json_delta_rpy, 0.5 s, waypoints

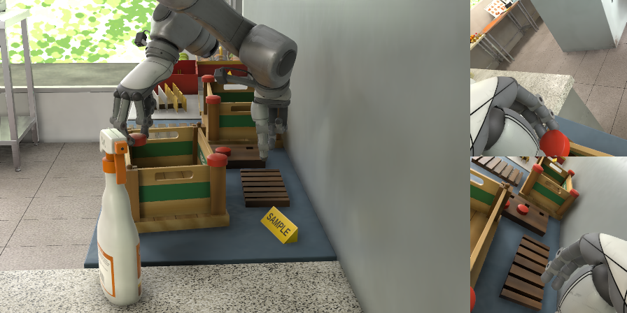R 607 -290 949, 0 0 -100, 42 91 0, 51, tips 13 17 134, 26 84 135, 7 84 135, -11 43 71. L 363 -243 981, 0 1 -100, 74 67 0, 30, tips 15 -28 134, 27 -74 135, 7 -75 135, -12 -47 60. Base. Camera 229 -1401 1336, 26 91 -33, 96 -27 1

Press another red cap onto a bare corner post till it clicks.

{"right": {"position": {"x": 0.0, "y": 0.0, "z": -0.1}, "thumb": {"thumb_x": 0.2, "thumb_y": 0.3, "thumb_z": 0.0}, "index": {"index_x": 0.0, "index_y": 0.2, "index_z": 0.0}, "middle": {"middle_x": 0.0, "middle_y": -0.5, "middle_z": 0.0}, "ring": {"ring_x": 0.0, "ring_y": 0.2, "ring_z": -0.3}}, "left": {"position": {"x": -18.8, "y": -41.1, "z": -7.5}, "rotation": {"roll": -0.2, "pitch": -0.2, "yaw": -0.6}, "grip": 0.15, "thumb": {"thumb_x": 5.1, "thumb_y": -42.1, "thumb_z": -19.0}, "index": {"index_x": -3.8, "index_y": 21.8, "index_z": -7.4}, "middle": {"middle_x": -1.2, "middle_y": 22.2, "middle_z": -9.1}, "ring": {"ring_x": 0.5, "ring_y": 0.7, "ring_z": 0.3}}}
